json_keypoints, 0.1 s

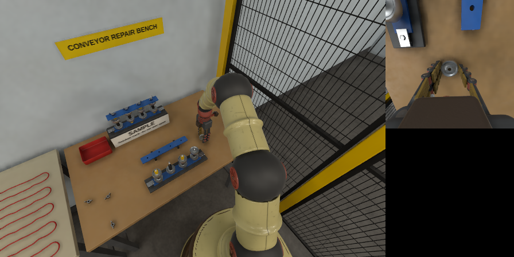R 656 -93 25, -1 0 -100, 96 27 -1, 47. Base. Camera 52 167 938, 59 -19 -79, -30 -95 0
{"arm": {"points": [656.3, -93.5, 145.0, 623.2, -102.0, 25.2, 687.8, -84.2, 24.8]}, "base": [0.0, 0.0, 0.000]}

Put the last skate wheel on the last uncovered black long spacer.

{"arm": {"points": [657.3, -93.3, 147.2, 629.2, -100.6, 27.4, 684.0, -85.5, 27.1]}, "base": [0.2, 0.0, 0.000]}
